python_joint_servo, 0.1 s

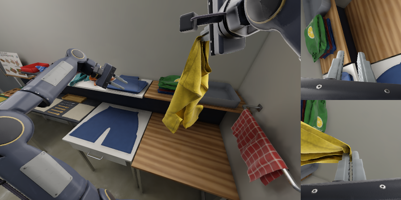R joints -103 15 -60 61 -34 57 -78, 445 -16 1594, 93 22 -28, 21 30 93, 4. L joints 64 15 63 65 11 81 -136, 498 313 1357, 46 -62 -64, -60 31 -74, 23. Torso joints 593. Base. Head 17 36. Camera 56 28 1624, 78 24 -58, 30 -95 0
right.servo_j([-1.794, 0.258, -1.054, 1.070, -0.586, 1.000, -1.354])
right.gripper.move(0.004)
left.servo_j([1.123, 0.259, 1.100, 1.140, 0.188, 1.413, -2.377])
left.gripper.move(0.023)
torso.move(0.593)
base.move(0.000, 0.000, 0.000)
head.move(0.302, 0.620)

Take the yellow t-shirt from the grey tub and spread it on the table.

right.servo_j([-1.793, 0.277, -1.067, 1.078, -0.590, 1.026, -1.298])
right.gripper.move(0.006)
left.servo_j([1.138, 0.226, 1.095, 1.181, 0.264, 1.434, -2.246])
left.gripper.move(0.028)
